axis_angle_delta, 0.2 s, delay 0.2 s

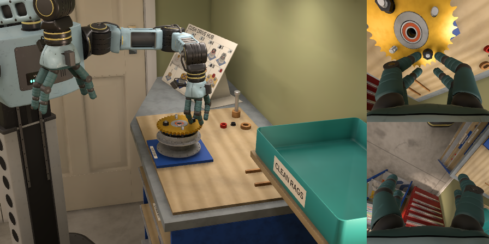R 561 -192 372, 0 0 -100, 0 100 0, 112, tips 19 -66 131, 19 66 131, -19 66 131, -19 -66 131. L 486 334 137, 6 3 -100, -38 93 0, 24, tips 19 20 131, 19 -20 131, -19 -20 131, -19 20 131. Base. Camera 1507 -717 785, -66 63 -41, 69 72 0

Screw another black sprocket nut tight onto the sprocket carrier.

right position: 0.0 0.0 0.0
left position: 0.0 -0.1 -0.1; rotation: -0.03 0.04 -1.00 2.1; gripper: 1.5; thumb: 0.0 -0.4 0.0; index: 0.0 0.5 0.0; middle: 0.0 0.5 0.0; ring: 0.0 -0.5 0.0
base: 0.0 0.0 0.0
